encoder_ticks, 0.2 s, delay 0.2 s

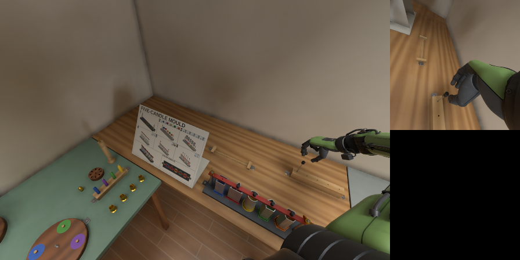R joints -53 93 54 38 90, 343 -678 948, 0 0 -100, 100 6 0, 25, tips 15 27 124, 24 66 125, 7 67 125, -10 40 66. Torso joints 775. Base. Camera 127 -31 1535, 67 -27 -69, -37 -93 0
1448,3107,2662,2483,3077,25,15,27,124,24,66,125,7,67,125,-10,40,66,775,0,0,2048

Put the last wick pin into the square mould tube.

1448,3110,2660,2486,3079,25,15,26,124,24,67,125,7,67,125,-10,40,65,754,0,0,2048
